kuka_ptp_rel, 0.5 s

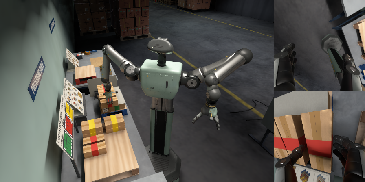R joints 53 130 -133 119 -25 -21 33, -112 -582 254, -26 -17 -95, 79 53 -31, 79, tips 0 -50 145, 23 47 147, 0 47 147, -23 47 147. L joints 3 127 9 140 -66 32 -121, 331 354 551, 0 0 -100, 0 -100 0, 126, tips 0 76 145, 23 -74 147, 0 -74 147, -23 -74 147. Torso joints 863. Base. Camera 1247 195 1364, -79 -26 -55, -30 95 -3

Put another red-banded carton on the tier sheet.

R: PTP_REL {A1 -1.13, A2 -1.15, A3 0.39, A4 -0.24, A5 -1.72, A6 -3.06, A7 1.47}
R: GRIP(79.3)
